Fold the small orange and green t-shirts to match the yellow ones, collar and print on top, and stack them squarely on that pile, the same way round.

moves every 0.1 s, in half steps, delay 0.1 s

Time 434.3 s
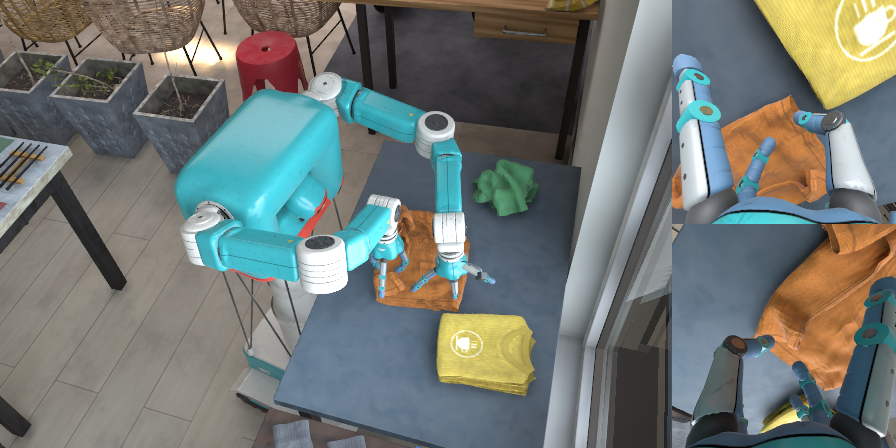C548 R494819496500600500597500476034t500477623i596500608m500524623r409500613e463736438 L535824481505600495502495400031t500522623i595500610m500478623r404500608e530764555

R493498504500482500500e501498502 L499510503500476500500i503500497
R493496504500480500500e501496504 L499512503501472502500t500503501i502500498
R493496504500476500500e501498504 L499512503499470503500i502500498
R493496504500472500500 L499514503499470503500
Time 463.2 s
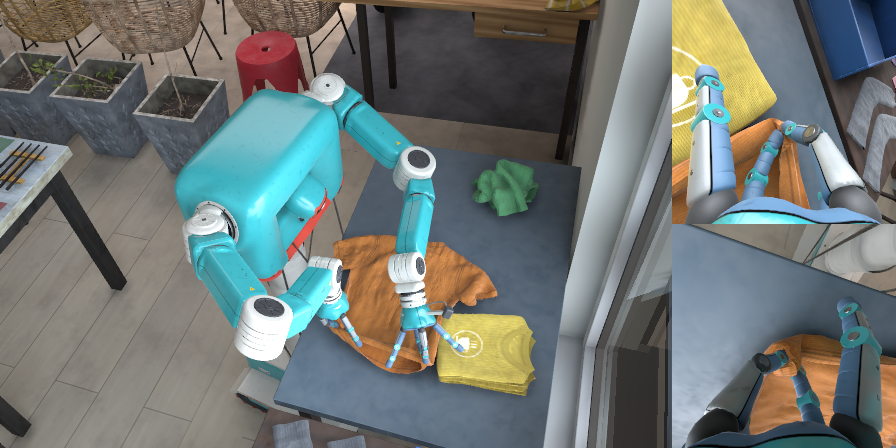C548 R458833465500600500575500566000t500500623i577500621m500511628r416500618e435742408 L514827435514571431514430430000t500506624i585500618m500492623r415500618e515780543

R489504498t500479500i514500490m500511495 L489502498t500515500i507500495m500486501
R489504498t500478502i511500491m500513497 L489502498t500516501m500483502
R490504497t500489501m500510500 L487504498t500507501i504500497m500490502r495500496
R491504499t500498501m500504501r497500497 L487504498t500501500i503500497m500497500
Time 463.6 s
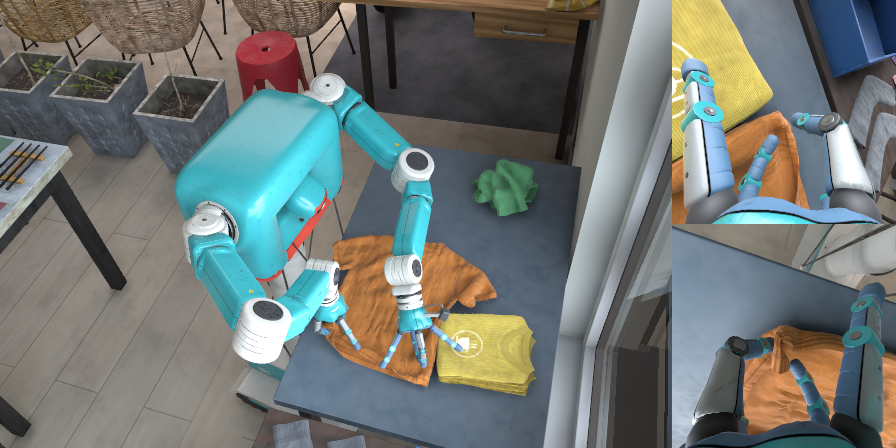C548 R456834464500600500575500566027t500478623i592500612m500519622r411500614e434743407 L511828434514571431514430430028t500521623i592500612m500480623r409500613e514780542

R491502499i502500498 L491502499i503500497r497500497
R493502498t500502500i502500498m500499501r496500497 L494500500i503500497m500501500r497500497
Li504500496r497500497
Rt500501500i504500496
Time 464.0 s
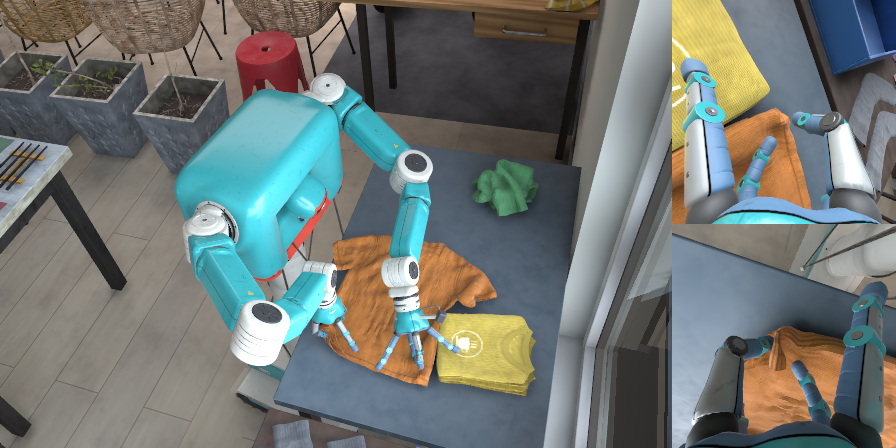C548 R455835464500600500575500566029t500479623i592500612m500521623r410500614e434744406 L510829434514571431514430430028t500521623i592500612m500479623r408500612e513781541

Rr497500497 Lr497500497
Rr497500497 Lr497500497
Rr497500497
hold
Rr497500497 L498496501t500502500m500498500r494500495
L496488508503498501500
L494476515505496502500r497500497
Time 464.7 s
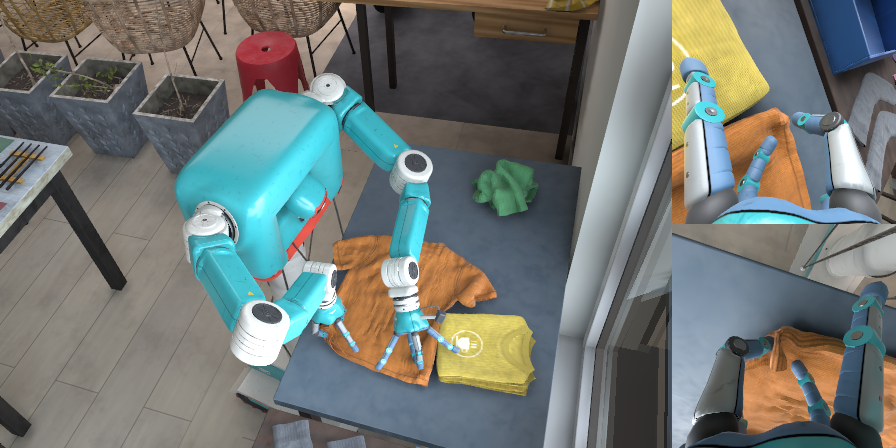C548 R455835464500600500575500566028t500479623i592500612m500521623r408500612e433744406 L510829434514571431514430430029t500521623i592500612m500479623r407500612e513781541

L492460526510494503500r498500498
L491452535513494506500
L488454544518492509500r498500498
L488464551520490508500r497500497
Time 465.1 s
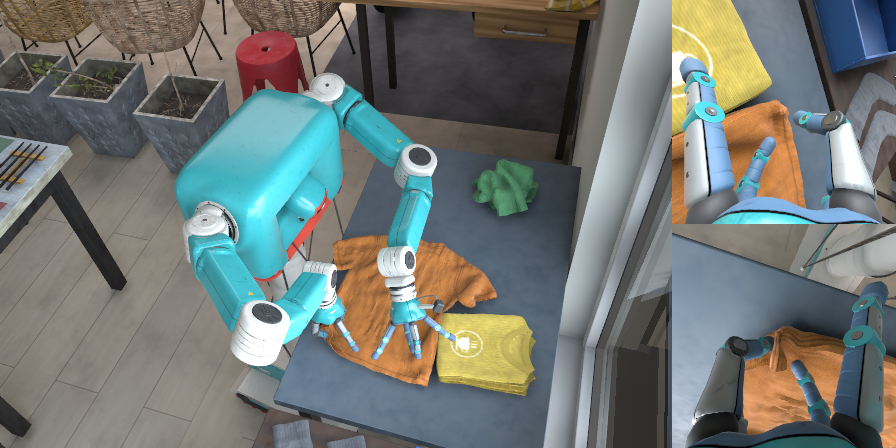C548 R455835464500600500575500566028t500479623i592500612m500521623r409500613e433744406 L508822439514576436519435427032t500523623i592500612m500478623r406500610e517777543

L486476558518486511500
L485486562518482511500
L486490564518482511500r498500498
L486492564518482511500
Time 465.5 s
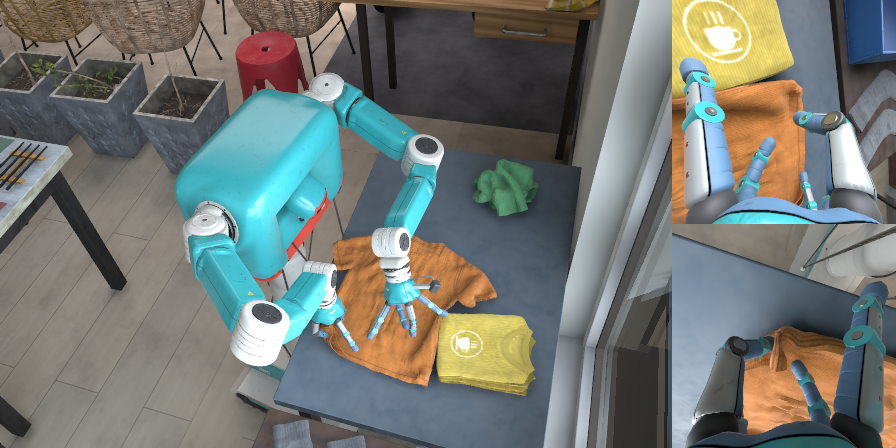C548 R455835464500600500575500566028t500479623i592500612m500521623r409500613e433744406 L506817451514585449531447421032t500523623i592500612m500477623r406500610e521773547

L487494568521482512500
L488494570521482512500
L487494572518482511500
L485494575518480511500
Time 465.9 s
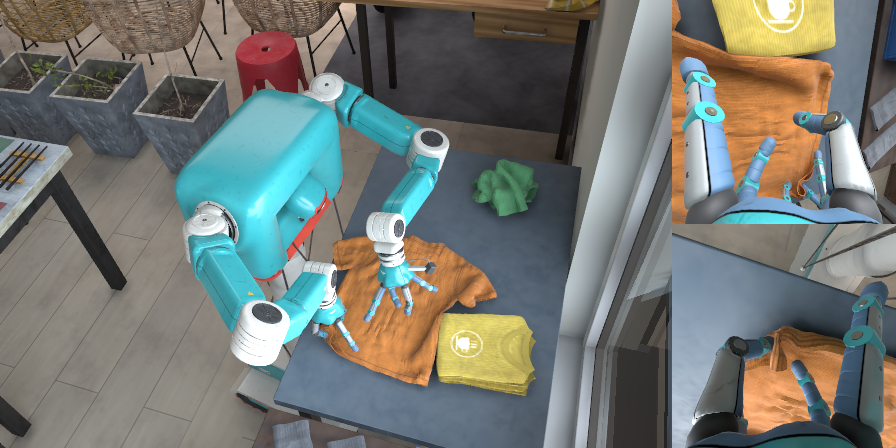C548 R455835464500600500575500566028t500479623i592500612m500521623r409500613e433744406 L503816466512592463546462420032t500523623i592500612m500477623r406500611e525772551

L487496579518480511500
L487496580518482511500
L490496575518484511500
L491496566516486509500
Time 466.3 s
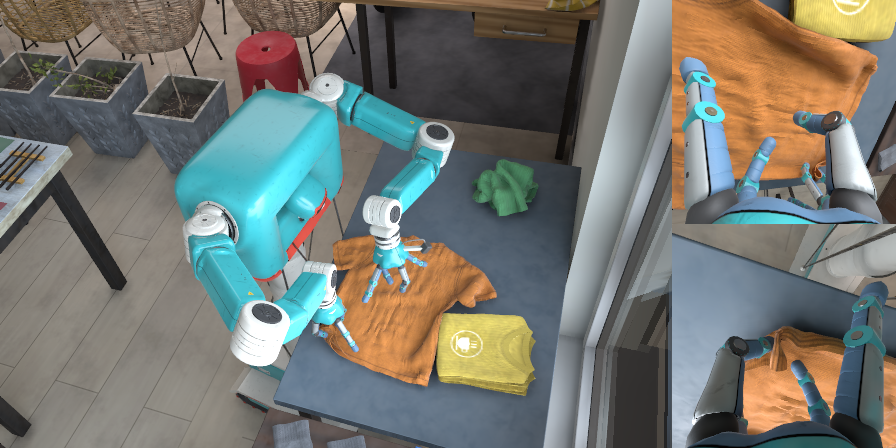C548 R455835464500600500575500566028t500479623i592500612m500521623r409500613e433744406 L500816483509597477560476424032t500523623i592500612m500477623r406500611e529773558

L492498551511488507500
L493498536508492504500
L496498518505496502500
hold
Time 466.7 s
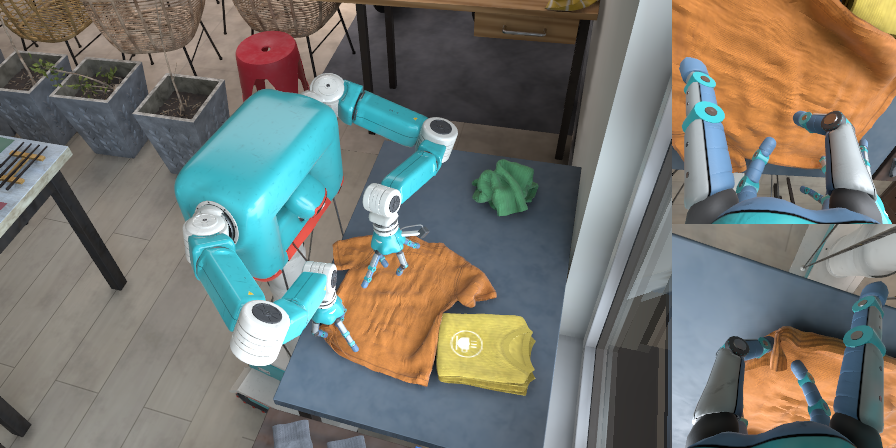C548 R455835464500600500575500566028t500479623i592500612m500521623r409500613e433744406 L498816494506599486568486428032t500523623i592500612m500477623r406500611e531774563

L498498501
hold
hold
R499498498 B499500501
R503498497 L501498502 B497500503
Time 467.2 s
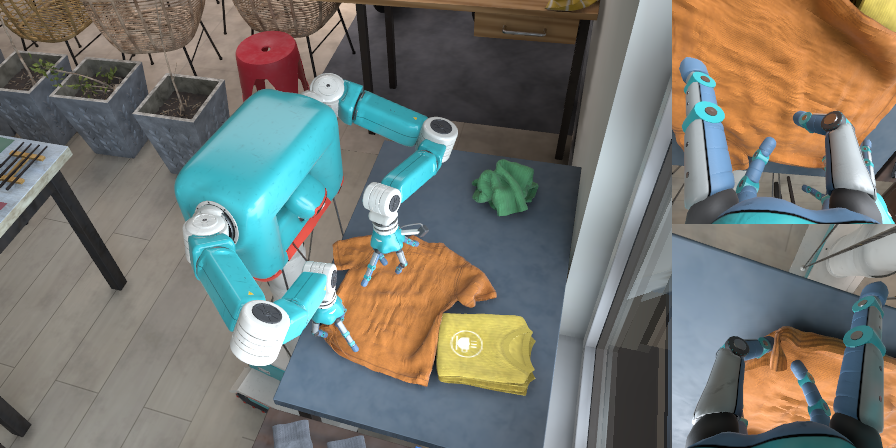C548 R455835464500600500575500566028t500479623i592500612m500521623r409500613e433744406 L498816495505599487568487428032t500523623i592500612m500477623r406500611e532774563

R506496494500502500500 L499496504 B494500507
R508496493 L501496508500498500500 B492500511
R509496490500502500500 L501496510500496500500 B491500513
R513498487500502500500 L503498510 B489501515
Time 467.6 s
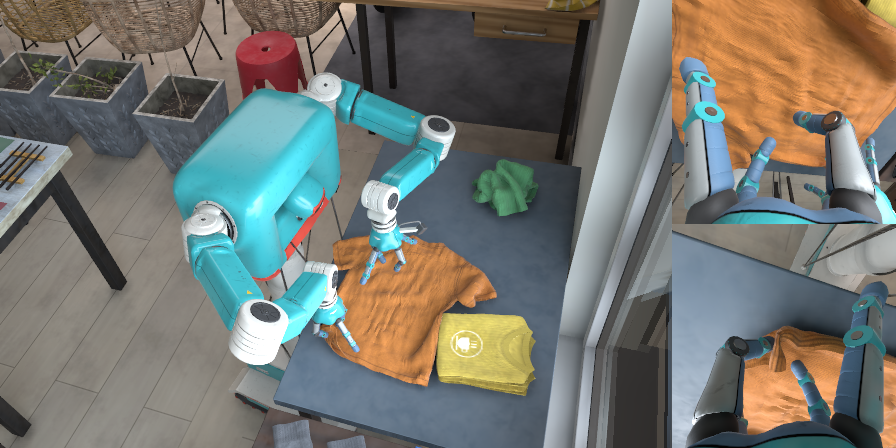C548 R456835464500600500575500566028t500479623i592500612m500521623r409500613e432744407 L497816498505599487569487429032t500523623i592500612m500477623r406500611e529774566

R514498485500504500500 L502498508500498500500 B487501517
R512496486500504500500 L500496508 B486501519
R514496483500504500500 L502496508500498500500 B485502520
R515498481500506500500 L504498507 B484503521
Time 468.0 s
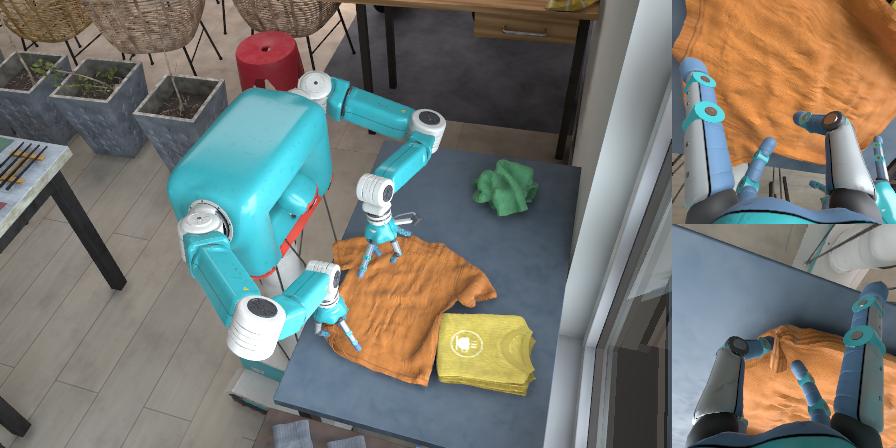C548 R457835464500600500574500567028t500479623i592500612m500521623r409500613e431743409 L494816504506599487573487433032t500523623i592500612m500477623r406500611e524774574

R513498480499506498500 L500498508500498500500 B484503524
R514498482499504498500 L500498508 B484503527
R514498484500504500500 L503498510499498498500 B485504529
R513498485500506500500 L502496508 B486504529
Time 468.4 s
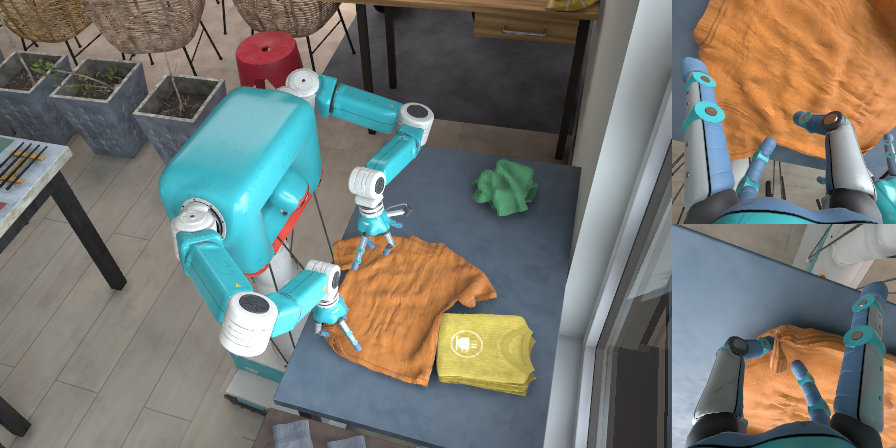C548 R457835464500600500574500567028t500479623i592500612m500521623r409500613e428743411 L490816511506599487576487437032t500523623i592500612m500477623r406500611e517775582

R511496485500506500500 L501498506500498500500 B486505527
R505496485500506500500 B488505525
R501496487 L496496499 B490506525
R502500489498504500500 L500498498500502500500 B492506520
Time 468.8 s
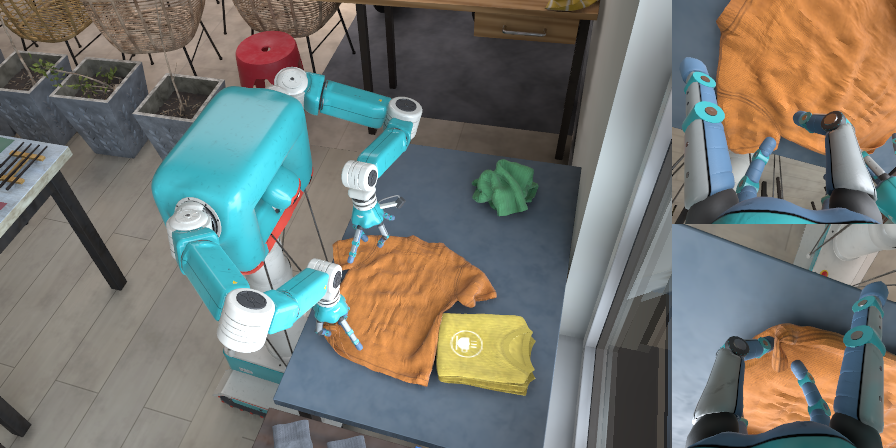C548 R457835464500600500574500568028t500479623i592500612m500521623r409500613e427742412 L486816518508599488580487441032t500523623i592500612m500477623r406500611e510775590

R498500488500506500500 L497498494500504500500 B494507517
R490496492 L495496493500504500500 B496508512
R489496494500504500500 L494496491500504500500
R489498494 L497498492
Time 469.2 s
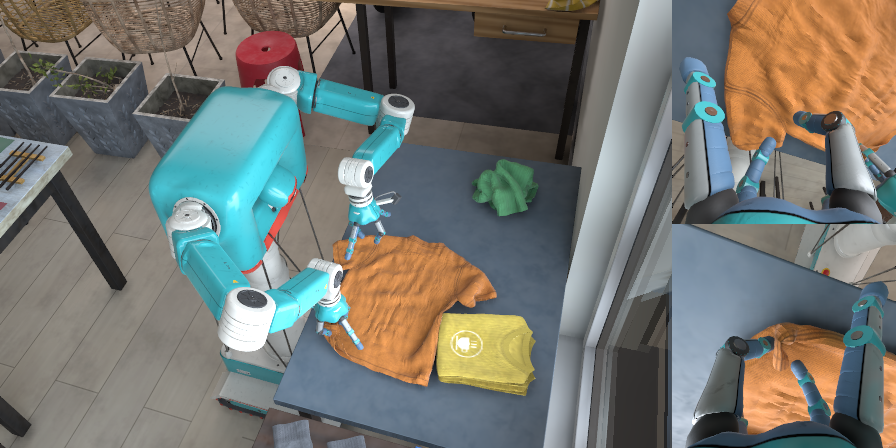C548 R457835464500600500574500568028t500479623i592500612m500521623r409500613e427742413 L484816520508599488581487442032t500523623i592500612m500477623r406500611e506775592

R489498496500504500500 L497498492500502500500
R489498496e496494499 L495498493500504500500
hold
R498496498 L500498498
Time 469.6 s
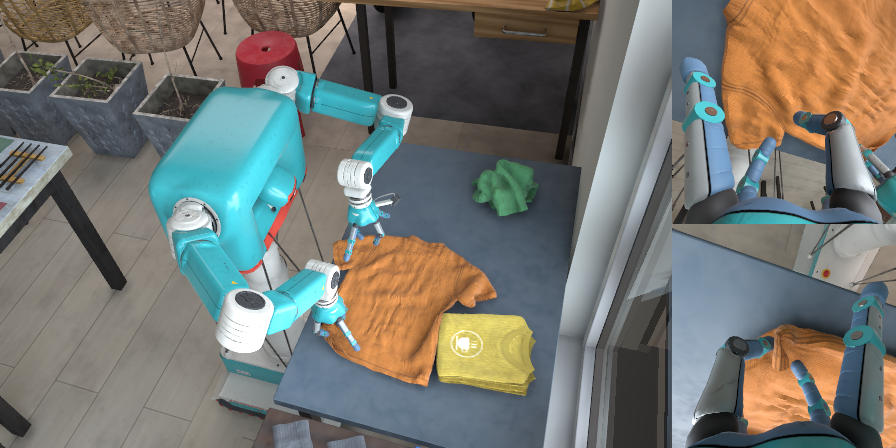C548 R456835464500600500575500566028t500479623i592500612m500521623r409500613e426741412 L484816519507599488580487441032t500523623i592500612m500477623r406500611e505774592

hold
hold
R496498501
R498498500500502500500
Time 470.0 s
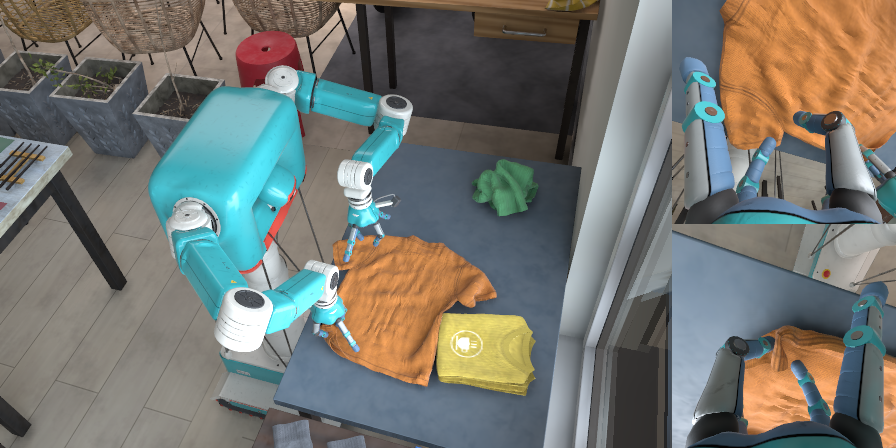C548 R455835463500600500575500566028t500479623i592500612m500521623r409500613e426741412 L484816519507599488580487441032t500523623i592500612m500477623r406500611e505774591

R498498500500500500500t500499500m500501500 L496498501 B500500500
R497498496500500500500 L491498506502496502500
R493498495500502500500 L485500508502492502500
R488498490500506500500 L476502512505488503500
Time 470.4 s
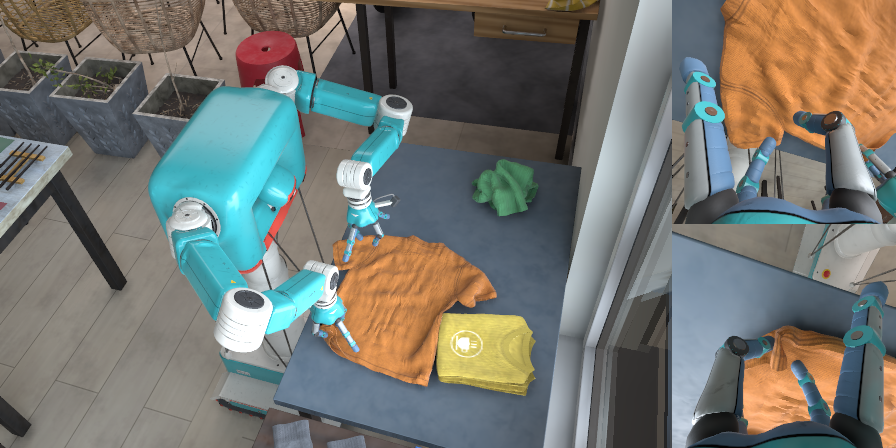C548 R455835463500600500575500566029t500479623i592500612m500521623r409500613e425741412 L483816519507599489580488442032t500523623i592500612m500477623r406500611e505774591

R484500488500508500500 L470506517507486505500
R481500485500508500500 L467508519507484505500
R479500483500510500500 L466510517507482507500e499498494
R477498479500512500500 L466512515507482507500e501488494
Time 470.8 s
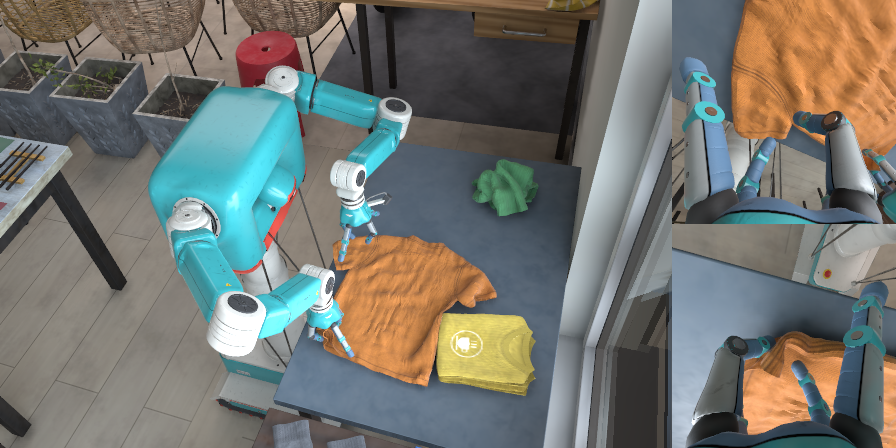C548 R452836461500600500578500562030t500478623i592500612m500521623r409500613e422741410 L478818522505600493586492450032t500523623i592500612m500477623r406500611e504776590

R472498476500514500500 L468514515507482505500e499496494
R470498474500516498500 L470514515507482505500
R468498475500516500500 L470516515507484505500
R470498476500516500500 L472518513505484503500
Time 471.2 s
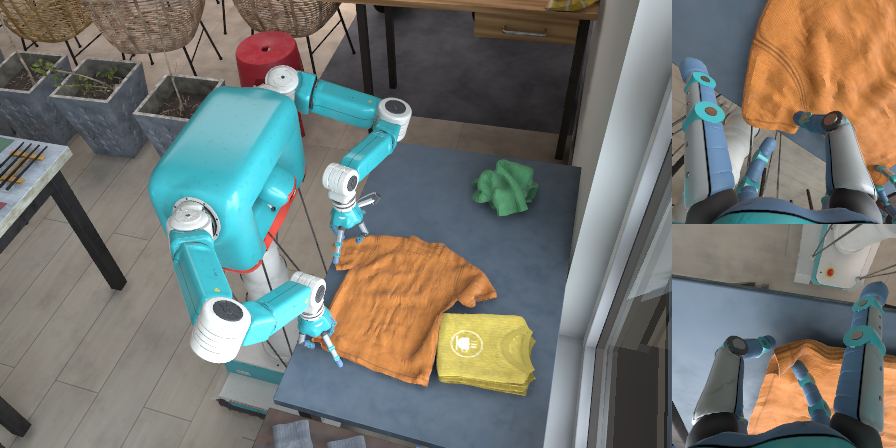C548 R447836456500600500584500554030t500478623i592500612m500521623r409500613e414741406 L471821525501600498592498462032t500523623i592500612m500477623r406500611e504776589

R475496482500518500500 L474522512500484502500
R482492491500520500500 L476524512500486500500
R490484498498524500500 L479524509500488500500
R494474503498528500500 L485518506500490500500
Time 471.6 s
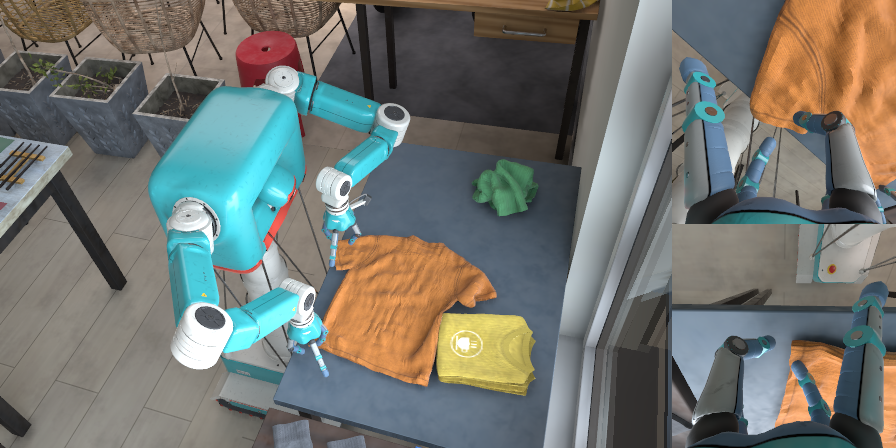C548 R442835452500600500591500542030t500478623i592500612m500521623r409500613e407740404 L465826528500600500596500472032t500523623i592500612m500477623r406500611e503780589

R495468505500530500500 L490510504500494500500
R499470504500530500500 L494504503
R499478504500530500500
R501488506500528500500
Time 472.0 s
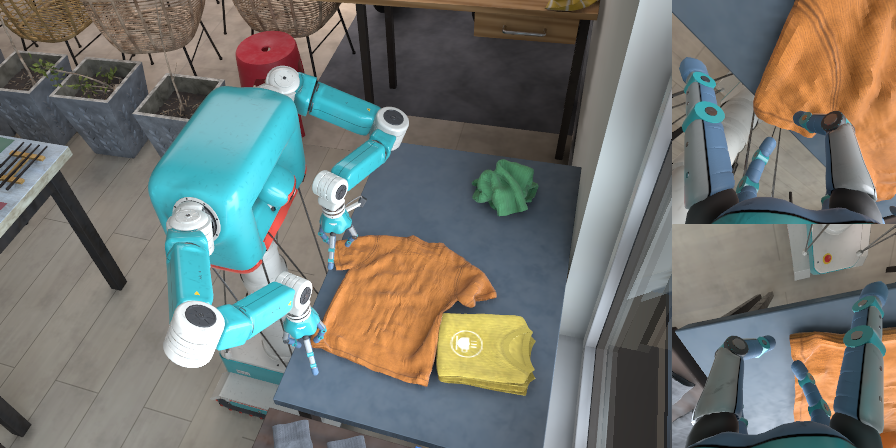C548 R441830452500600500598500521030t500478623i592500612m500521623r409500613e404738404 L463829529500600500597500477032t500523623i592500612m500477623r406500611e502783589

R505492507500528500500
R507494509500530500500e515494504
R508494513500530500500
R510494515500530500500
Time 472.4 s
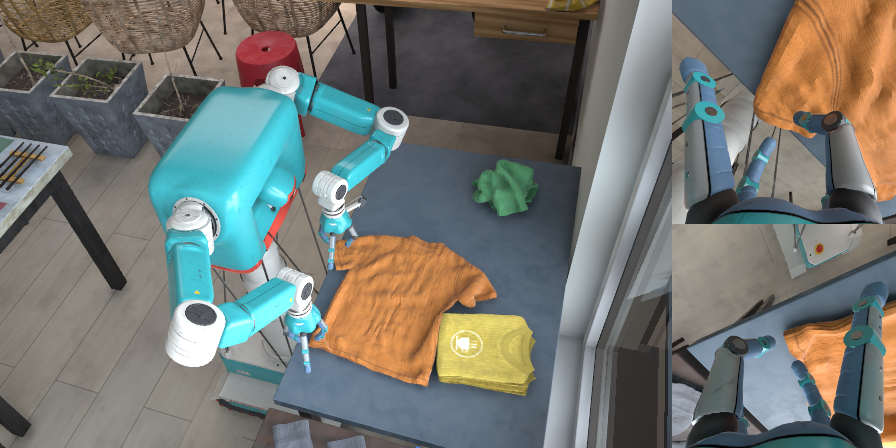C548 R442828454500600500600500500030t500478623i592500612m500521623r409500613e406737404 L463829529500600500597500477032t500523623i592500612m500477623r406500611e502783589

R513496516500528500500 L498498500
R515496516500526500500
R514496514500524500500
R512496512500520500500
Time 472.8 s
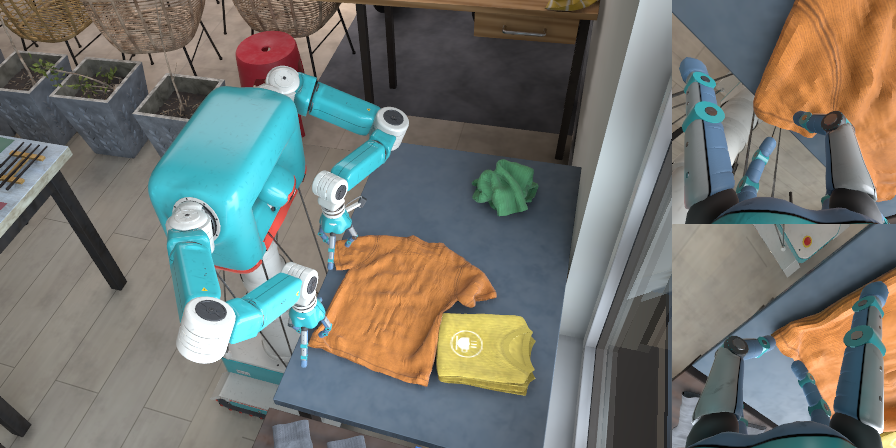C548 R445828457500600500598500479030t500478623i592500612m500521623r409500613e410738406 L463829529500600500597500477032t500523623i592500612m500477623r406500611e502783589

R510498511500516498500
R507498509502512498500
R505498507502510500500
hold
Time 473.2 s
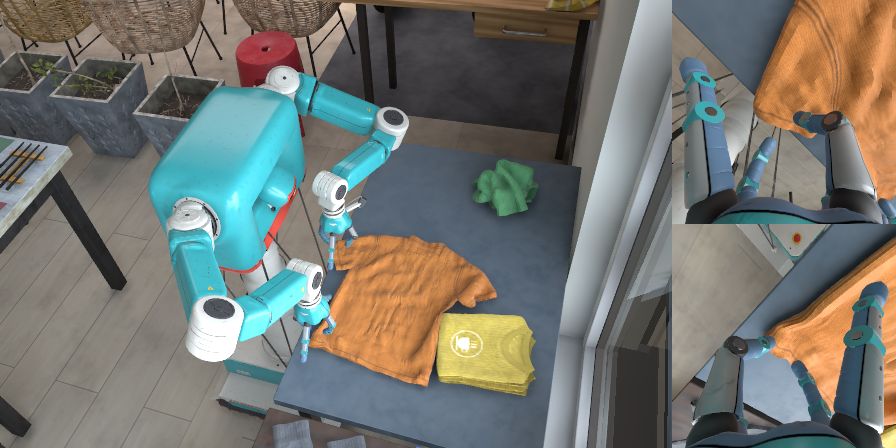C548 R447828459500600500594500466030t500478623i592500612m500521623r409500613e413739406 L463829529500600500597500477032t500523623i592500612m500477623r406500611e502783589

hold
hold
R496500501 L502500498m500501500
R492504501 L505502493t500494498i503500497m500509497r498500498
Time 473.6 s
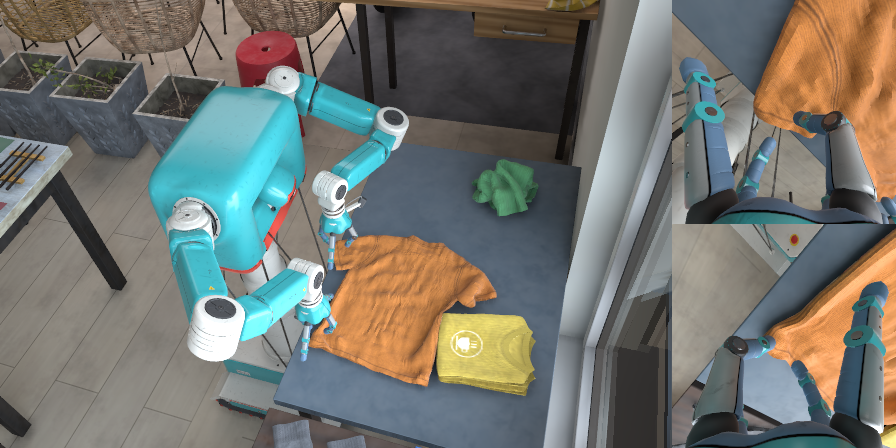C548 R448828460500600500593500464030t500478623i592500612m500521623r409500613e414739407 L463829529500600500597500477032t500523623i592500612m500477623r406500611e502783589

R486508502498502500500 L506504489t500498500i504500496m500502500r497500498
R484510502498504500500 L506508489t500493497i503500497m500510496r498500498
R486514502500504500500 L505510491t500502501i504500496m500498501r497500498
R492516501500504498500 L503512495500498498500t500501501
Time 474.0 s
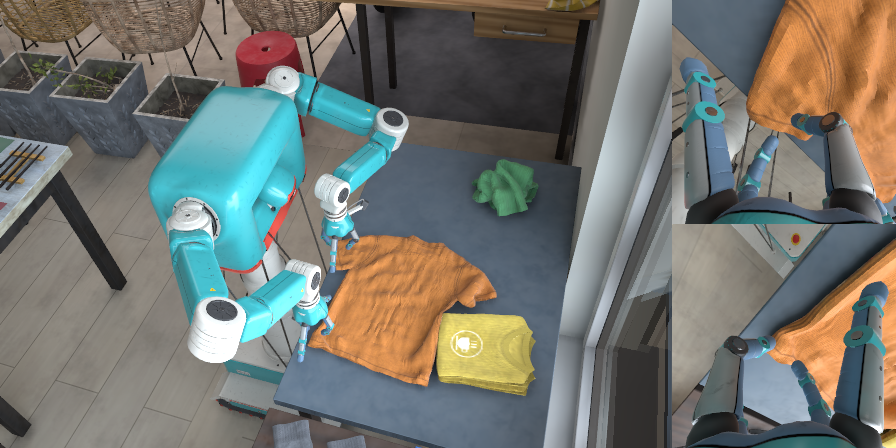C548 R446830460500600500593500463030t500478623i592500612m500521623r409500613e414740406 L465831527500600500597500477023t500519622i592500612m500482622r405500610e501783588

R496516501 L502512498
R498516500 L500514500500500500500
R498516500 L498516500
R498516500 L498516500
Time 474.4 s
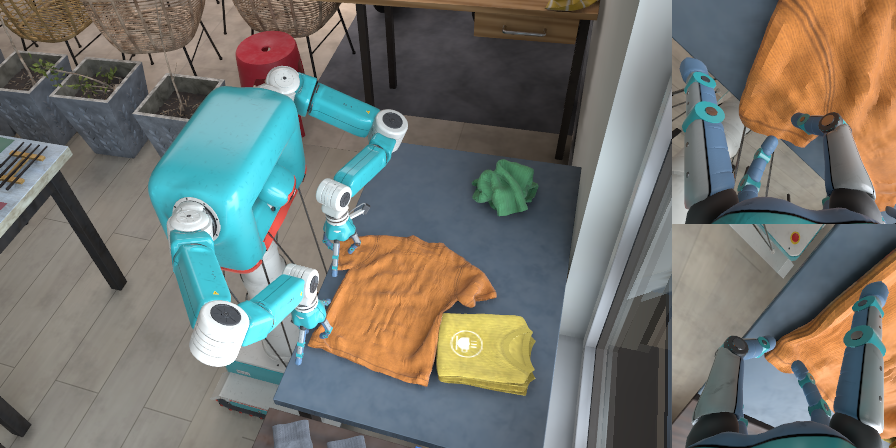C548 R445834460500600499592499461030t500478623i592500612m500521623r409500613e415743406 L465834526500600500597500478026t500520623i592500612m500481623r405500610e501785588

R498514500 L498514500r498500498
R500510500 L498510500
R500504500
hold
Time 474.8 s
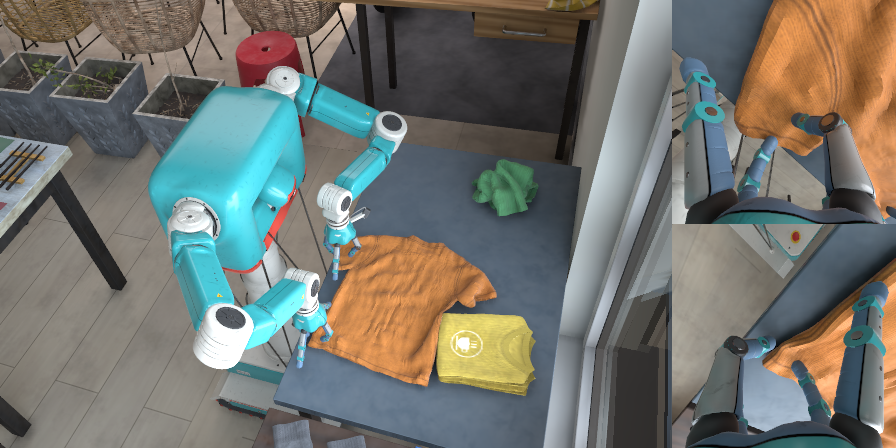C548 R445837460500600499592499461030t500478623i592500612m500521623r409500613e416745406 L465838526500600500597500478026t500520623i592500612m500480623r405500610e500786589

hold
R498498500 L500498500
R498500500 L500500500
R498502500 L498502500
L498502500
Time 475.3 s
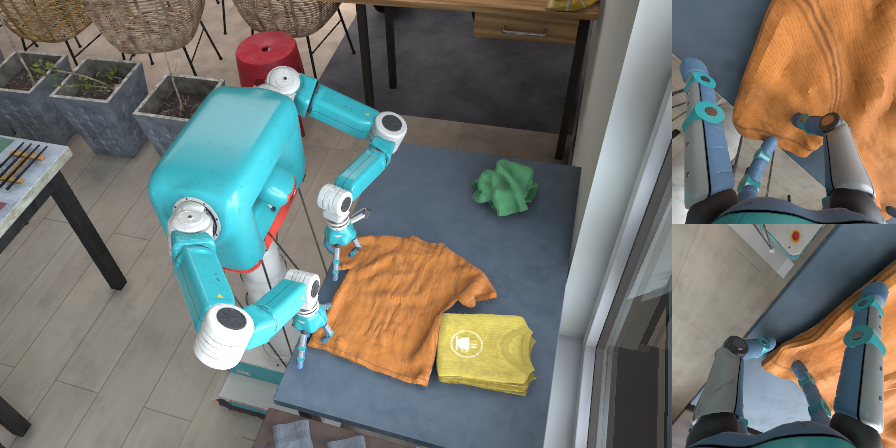C548 R445838460500600499592499461030t500478623i592500612m500521623r409500613e416746406 L465838526500600500597500478026t500520623i592500612m500480623r405500610e500787589

R500502500 L498502500
R500502500 L498504500
R498502500 L498504500
R498502500 L498504502m500499501
Rm500501501 Lt500501501
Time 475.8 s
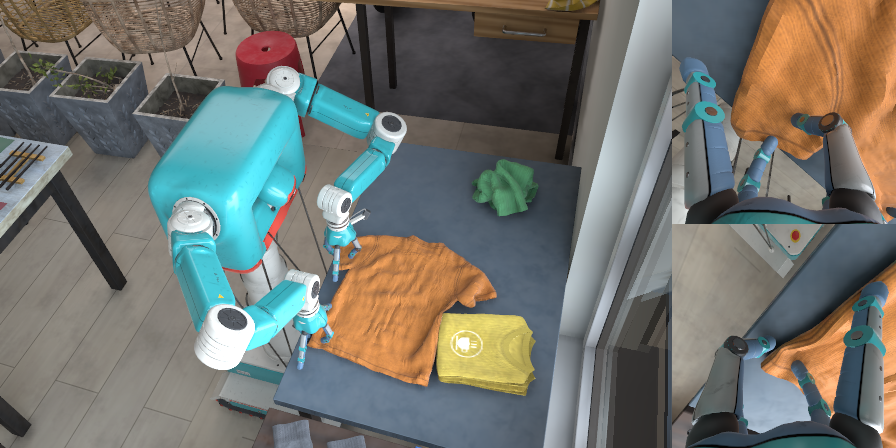C548 R445839460501600499592499461029t500478623i592500612m500521623r409500613e416746406 L465839526500600500597500478026t500520623i592500612m500481622r405500610e500787589

hold
Rm500502501
Lm500498501
hold
hold
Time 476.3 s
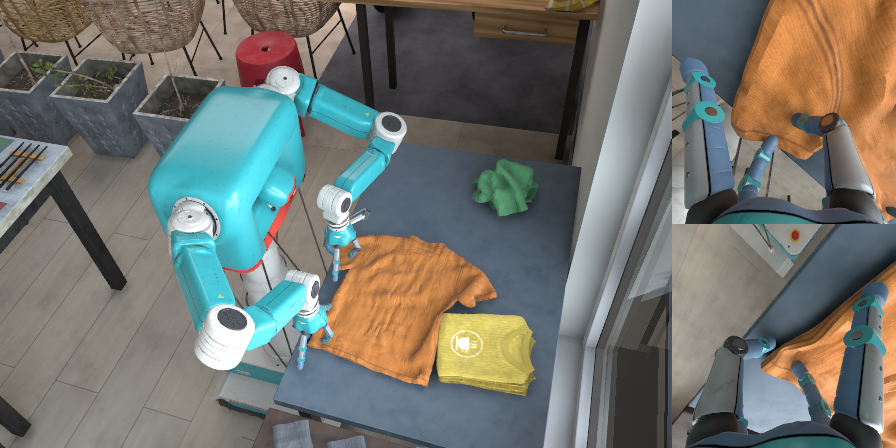C548 R445839460501600499592499461029t500478623i592500612m500521623r409500613e416746406 L465839526501600500597499478026t500520623i592500612m500481623r405500610e500787589

Rt500505500m500497501r495500496 L500502500t500496500m500504500
R500502500
Rt500505500m500496501 Lt500495500
R500502500t500505500m500496501 L498502502t500496500m500504500
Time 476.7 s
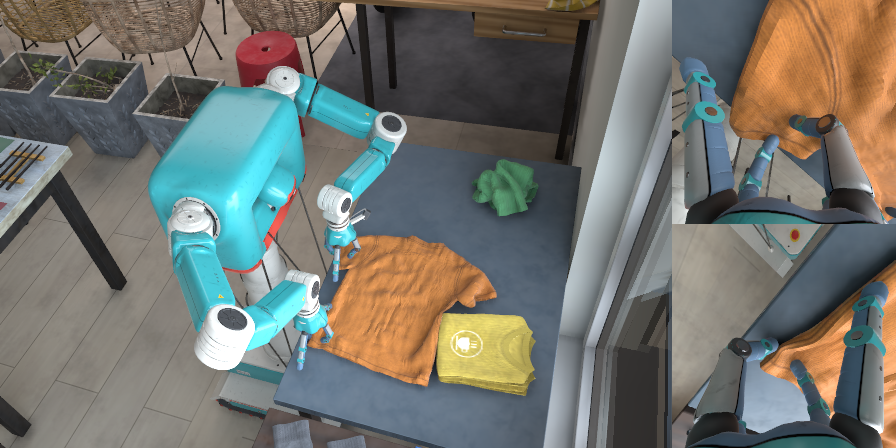C548 R445839460501600499592499461023t500483623i592500612m500519623r406500610e416746406 L465839526500600500597500478019t500516623i592500612m500483623r405500610e500787589

R500502500t500505500m500496501 Lt500496500m500504500
R500502500t500505500m500496501 Lt500496500
R500500500t500505500m500496501 Lt500496501m500504501
R500502500t500505500m500496501 L498504500t500496501m500504501
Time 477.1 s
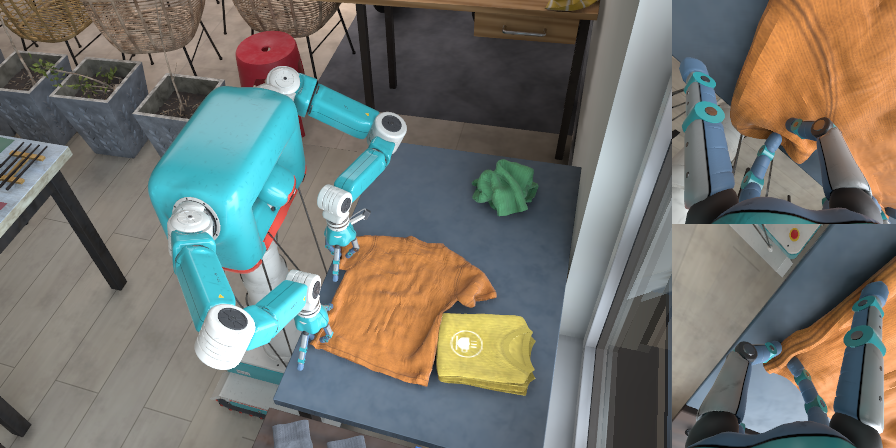C548 R446838460501600499592499461012t500488623i592500612m500514623r404500609e416746406 L465839526500600500597500478010t500511623i592500612m500487622r405500610e500787589

R500502500t500506500m500495500 Lt500496500m500504500
Rt500506500m500495500 L498502502t500495500m500505500r499500499
R498502500t500506499m500495500 Lt500495500m500505500
R498502500t500506499m500501500 L500502502500500500500
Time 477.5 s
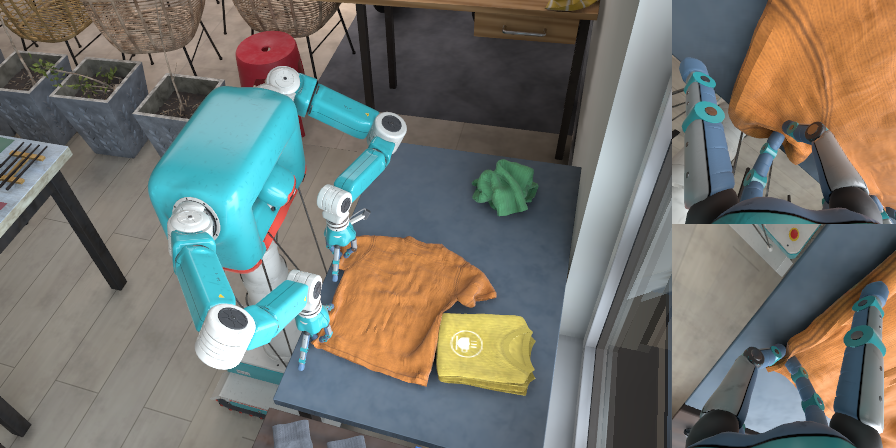C548 R446838459501600499592499461002t500494624i592500612m500509623r404500609e417746406 L465839526500600500597500478002t500506623i592500612m500491623r405500610e500787589

Rt500507499m500501500 Lt500494496m500509495
Rt500514491i503500498m500482489r501500501 Lt500481487i502500499m500527481r501500500
Rt500524481i501500500m500467474r503500503 Lt500471476i499500501m500538464r503500502
Rt500531470i497500502m500457458r506500505 Lt500468472i496500503m500541457r505500504
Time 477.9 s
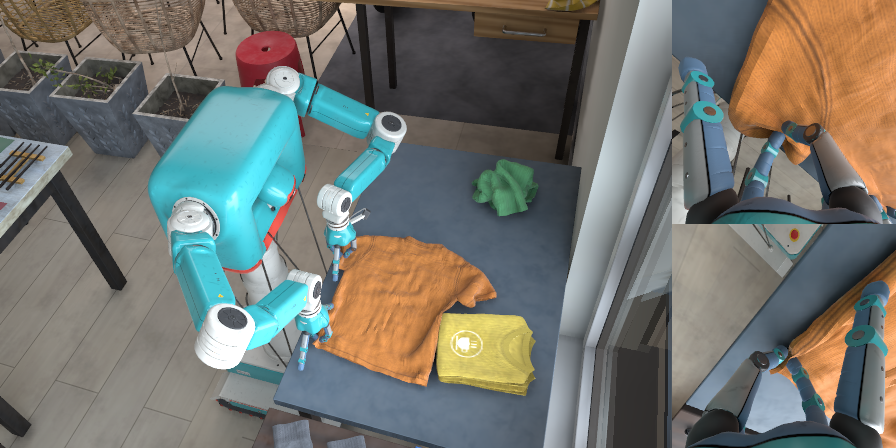C548 R446838459501600499592499461001t500496624i593500611m500510623r404500609e417746406 L465839526500600500597500478000t500506623i593500612m500492623r407500612e500787589

Rt500531471i494500504r507500505 Li494500504r504500503
Ri494500504m500459459r506500504 Li494500504r503500502
Ri497500502r505500504 Li494500504r502500501
Rr506500504 Li494500504
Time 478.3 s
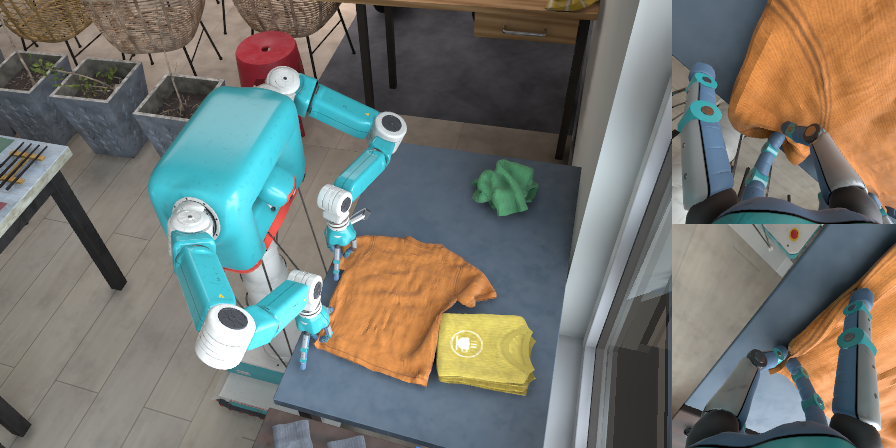C548 R446838459501600499592499461000t500496624i585500618m500510623r412500615e417746406 L465839526500600500597500478000t500505623i587500616m500492623r415500618e500787589

Ri501500499 Li494500503r499500499
Li495500503
Rr504500502 Li496500502r497500498
Rr504500502 Li496500502
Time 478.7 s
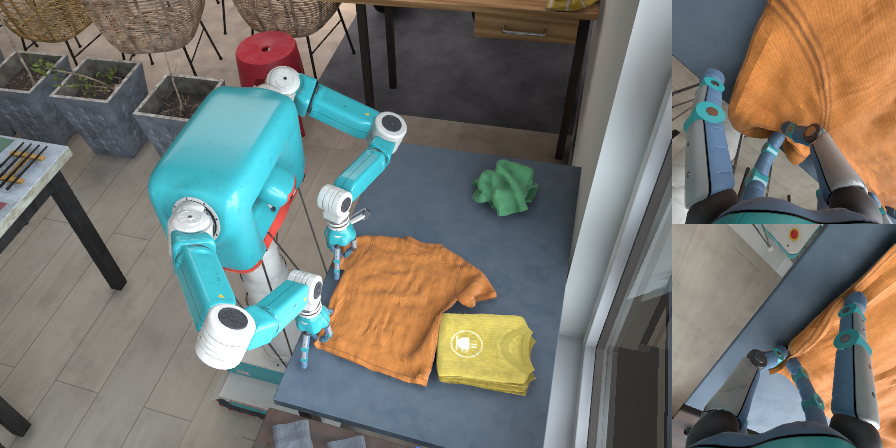C548 R446838459501600499592499461000t500496624i581500620m500510623r417500619e417746406 L465839526500600500597500478000t500505623i580500620m500492623r419500620e500787589

R498500500r504500502 Li497500501
R496498501500500502500r504500502 L496498503
R492494503r504500502 L494494503i498500501
R488488504502500502500 L494486503500502502500
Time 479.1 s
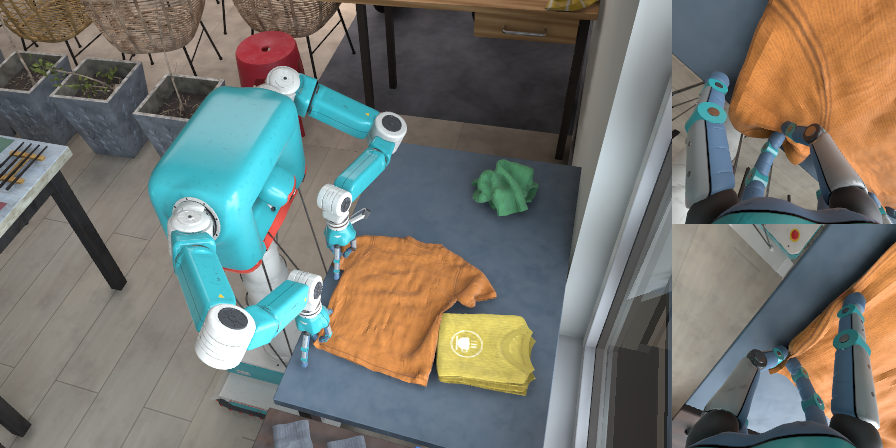C548 R446838459500600499592500461000t500496624i581500620m500510623r422500621e417746406 L465838526500600500597500478000t500505623i577500621m500492623r418500620e500787589

R487484506503500504500 L493476505501504504500
R489480506 L493472505
R490480504501500504500r501500500 L495472505502502502500
R492480503501500504500 L496470503503502504500
